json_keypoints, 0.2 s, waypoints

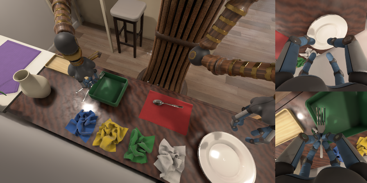R 542 -389 109, -3 -1 -100, 94 33 -3, 13, tips 0 -16 179, 16 0 178, 1 17 178, -15 -1 178. L 543 398 188, 37 0 -93, -14 99 -6, 60, tips 0 40 179, 39 0 179, 0 -39 179, -40 0 179. Base. Camera 817 0 745, -44 -15 -88, -36 93 2
{"right": {"points": [545.4, -388.3, 228.6, 526.9, -394.6, 109.0, 557.7, -383.9, 108.2], "thumb": [0.0, -15.6, 178.6], "index": [16.3, 0.0, 178.4], "middle": [0.9, 16.6, 178.3], "ring": [-14.8, -0.8, 178.5]}, "left": {"points": [497.9, 398.3, 298.9, 536.9, 437.6, 185.2, 548.3, 358.6, 189.9], "thumb": [0.0, 40.2, 178.7], "index": [39.3, 0.0, 178.5], "middle": [0.0, -39.3, 178.5], "ring": [-39.7, 0.0, 179.0]}, "base": [0.0, 0.0, 0.000]}

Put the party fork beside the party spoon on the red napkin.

{"right": {"points": [540.4, -349.8, 228.6, 528.1, -353.9, 108.9, 547.5, -349.0, 108.4], "thumb": [0.0, -13.7, 177.4], "index": [13.0, -2.5, 176.6], "middle": [-2.1, 13.3, 176.6], "ring": [-10.1, 1.9, 175.9]}, "left": {"points": [497.9, 398.3, 299.0, 536.9, 437.7, 185.3, 548.3, 358.5, 190.0], "thumb": [0.0, 40.4, 178.3], "index": [39.7, 0.0, 178.6], "middle": [0.0, -39.7, 178.7], "ring": [-39.7, 0.0, 178.5]}, "base": [0.0, 0.1, 0.000]}
